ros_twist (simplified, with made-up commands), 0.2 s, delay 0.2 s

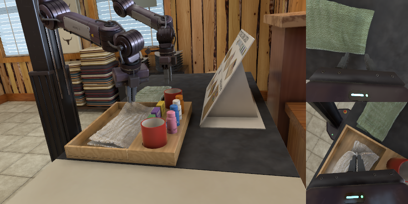R 389 -235 85, -21 31 -93, 82 58 0, 4. L 444 124 53, 0 0 -100, 0 100 0, 47. Base. Camera 696 -986 341, -28 90 -33, 96 26 -9

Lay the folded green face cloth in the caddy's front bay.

right_twist: {linear: {x: -0.021, y: 0.030, z: -0.018}, angular: {x: -0.24, y: -0.17, z: 0.00}}
right_gripper: {position: 0.005}
left_twist: {linear: {x: 0.000, y: 0.000, z: 0.000}, angular: {x: 0.00, y: 0.00, z: 0.00}}
left_gripper: {position: 0.047}
cmd_vel: {linear: {x: 0.000, y: 0.000}, angular: {z: 0.00}}
